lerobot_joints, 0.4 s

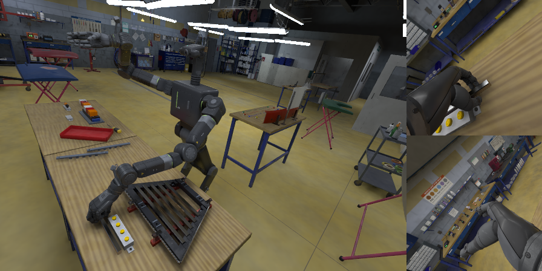R joints 106 48 -58 105 -141 84 -42, 554 -244 1530, 87 47 -11, 47 -88 -1, 96, tips 15 -12 123, 21 106 124, 4 106 125, -13 107 122, -28 104 102. L joints 50 12 -20 43 22 -52 2, 680 248 867, 2 0 -100, -100 5 -2, 25, tips 15 -27 125, 24 -67 126, 6 -67 126, -10 -40 66, -21 -39 60. Torso joints 391. Base. Camera 852 894 1587, -68 -60 -43, -70 69 15
{"right_j1.pos": 106.5, "right_j2.pos": 48.0, "right_j3.pos": -58.4, "right_j4.pos": 104.6, "right_j5.pos": -141.5, "right_j6.pos": 83.8, "right_j7.pos": -42.4, "right_grip.pos": 100, "right_thumb_x.pos": 14.9, "right_thumb_y.pos": -12.0, "right_thumb_z.pos": 123.1, "right_index_x.pos": 21.1, "right_index_y.pos": 105.7, "right_index_z.pos": 124.2, "right_middle_x.pos": 3.9, "right_middle_y.pos": 106.3, "right_middle_z.pos": 125.3, "right_ring_x.pos": -12.6, "right_ring_y.pos": 106.7, "right_ring_z.pos": 121.6, "right_little_x.pos": -28.2, "right_little_y.pos": 104.4, "right_little_z.pos": 102.2, "left_j1.pos": 50.0, "left_j2.pos": 12.2, "left_j3.pos": -20.5, "left_j4.pos": 43.1, "left_j5.pos": 22.0, "left_j6.pos": -51.9, "left_j7.pos": 2.2, "left_grip.pos": 26, "left_thumb_x.pos": 15.0, "left_thumb_y.pos": -26.8, "left_thumb_z.pos": 124.5, "left_index_x.pos": 24.1, "left_index_y.pos": -67.0, "left_index_z.pos": 125.7, "left_middle_x.pos": 6.1, "left_middle_y.pos": -67.0, "left_middle_z.pos": 125.7, "left_ring_x.pos": -9.8, "left_ring_y.pos": -40.2, "left_ring_z.pos": 66.4, "left_little_x.pos": -21.4, "left_little_y.pos": -39.2, "left_little_z.pos": 59.5, "t1.pos": 391.4, "forward.pos": 0.0, "left.pos": 0.0, "turn_left.pos": 0.0}

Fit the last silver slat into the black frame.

{"right_j1.pos": 106.5, "right_j2.pos": 48.0, "right_j3.pos": -58.5, "right_j4.pos": 104.6, "right_j5.pos": -141.5, "right_j6.pos": 83.8, "right_j7.pos": -42.4, "right_grip.pos": 100, "right_thumb_x.pos": 14.9, "right_thumb_y.pos": -12.0, "right_thumb_z.pos": 123.1, "right_index_x.pos": 21.1, "right_index_y.pos": 105.6, "right_index_z.pos": 124.2, "right_middle_x.pos": 3.9, "right_middle_y.pos": 106.3, "right_middle_z.pos": 125.3, "right_ring_x.pos": -12.6, "right_ring_y.pos": 106.7, "right_ring_z.pos": 121.6, "right_little_x.pos": -28.2, "right_little_y.pos": 104.3, "right_little_z.pos": 102.2, "left_j1.pos": 49.9, "left_j2.pos": 12.3, "left_j3.pos": -20.4, "left_j4.pos": 43.3, "left_j5.pos": 22.1, "left_j6.pos": -51.9, "left_j7.pos": 2.1, "left_grip.pos": 22, "left_thumb_x.pos": 15.6, "left_thumb_y.pos": -33.7, "left_thumb_z.pos": 124.0, "left_index_x.pos": 22.6, "left_index_y.pos": -63.5, "left_index_z.pos": 125.7, "left_middle_x.pos": 5.1, "left_middle_y.pos": -63.0, "left_middle_z.pos": 126.2, "left_ring_x.pos": -10.3, "left_ring_y.pos": -40.2, "left_ring_z.pos": 66.4, "left_little_x.pos": -20.8, "left_little_y.pos": -39.2, "left_little_z.pos": 59.7, "t1.pos": 391.4, "forward.pos": 0.0, "left.pos": 0.0, "turn_left.pos": 0.0}
